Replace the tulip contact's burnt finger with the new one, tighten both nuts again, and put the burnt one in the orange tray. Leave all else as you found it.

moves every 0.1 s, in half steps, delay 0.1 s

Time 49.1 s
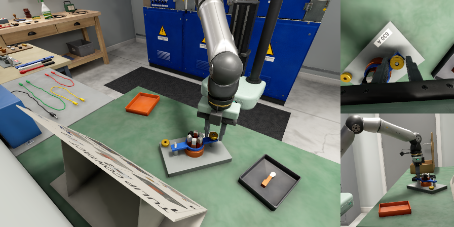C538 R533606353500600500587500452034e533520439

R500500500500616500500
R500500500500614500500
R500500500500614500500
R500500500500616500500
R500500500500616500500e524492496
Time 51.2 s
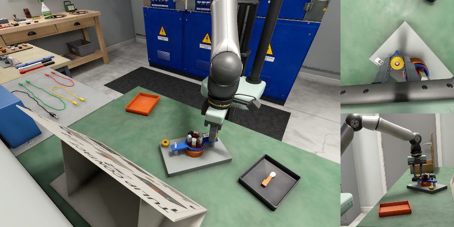C538 R532606353500600500469500405026e545516437

R500500500500384498500
R500500500500384498500
R500500500500384500500
R500500500500384500500e468512504
R500500500500384500500
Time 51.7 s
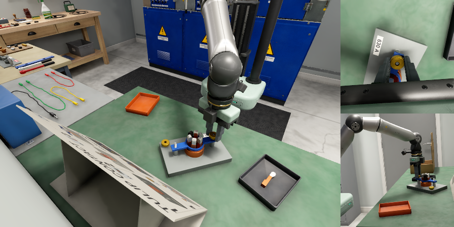C538 R532606353500600500572500431026e537519439

R500500500500384500500
R500500500500384500500e466518504
R500500500500384500500
R500500500500386500500
R500500500500386500500e466522502
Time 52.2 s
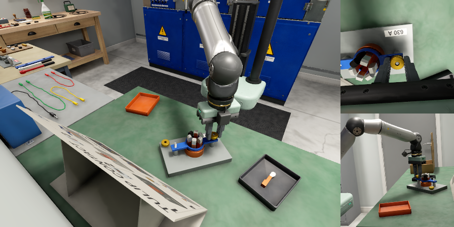C538 R532606353500600500594500535026e528523440

R500500500500384500500
R500500500500384500500
R500500500500384498500
R500500500500384498500e466530502
R500500500500384500500
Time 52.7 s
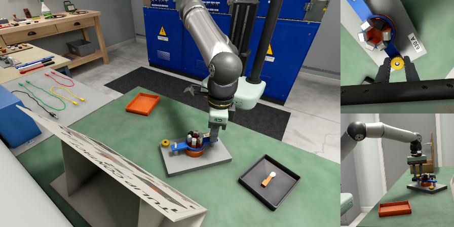C538 R532606353500600500509500600026e519529441

R500500500500384500500
R500500500500384500500e472532500
R500500500500390500500
R500500500500422498500
R500500500500456500510
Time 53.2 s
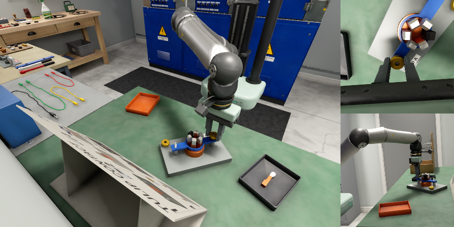C538 R532606353500600500418500557026e512537440

R500500500500480500508
hold
hold
R502500500500508500500
R502500500500550500500e506490502
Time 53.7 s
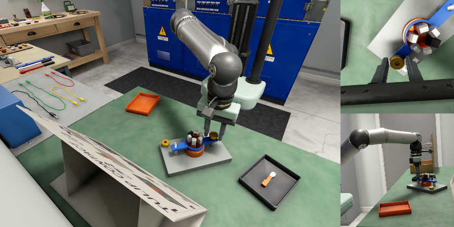C538 R532606353500600500411500546034e511539440

R500500500500594500500
R500500500500612500500
R500500500500616500500e526472502
R500500500500616500500
R500498500500616500500
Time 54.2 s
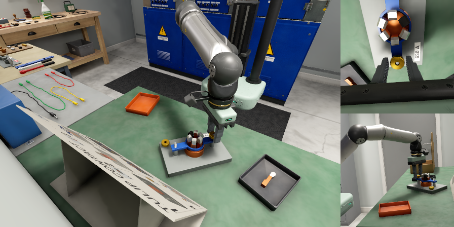C538 R532606353500600500483500599034e515533441

R502498500500616500500e528474500
R500500500500616500500
R498502500500616500500
R500498500500614500500
R500498500502616500500e528482496
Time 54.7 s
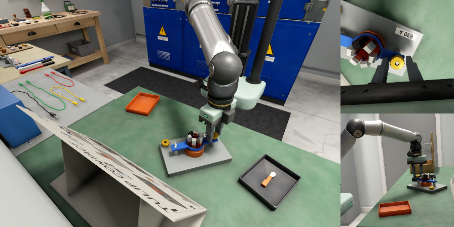C538 R532606353500600500582500558034e524525440

R500500500500616500500
R500502500500616500500
R502500500500616500500
R500500500500616500500e528488496
R500498500500614500500
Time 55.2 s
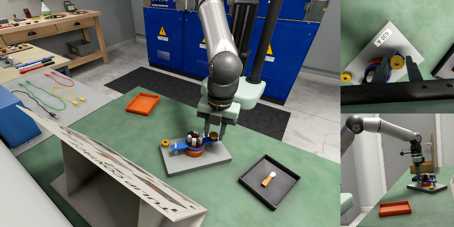C538 R533606353500600500587500451034e533520439

R500500500500614500500
R500500500500616500500
R500500502500616500500
R500500500500616500500e524492494
R500500500500616500500
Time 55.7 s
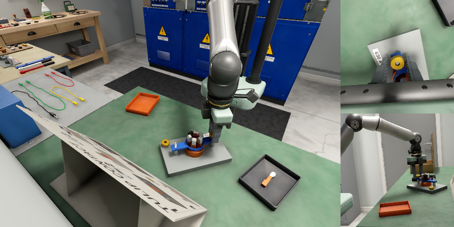C538 R532606353500600500495500400034e542517438

R498500500500616500500
R502500500500616500500
R500500500500610500500
R500500500500578500500
R500500500500542500466
